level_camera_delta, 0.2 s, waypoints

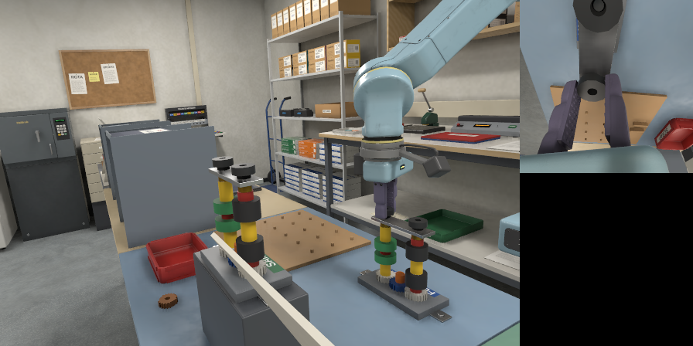R 189 200 548, 0 100 -1, -69 0 -72, 25. Camera 344, -2 22 98, 100 8 0

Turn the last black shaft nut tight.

R498501506500555499492
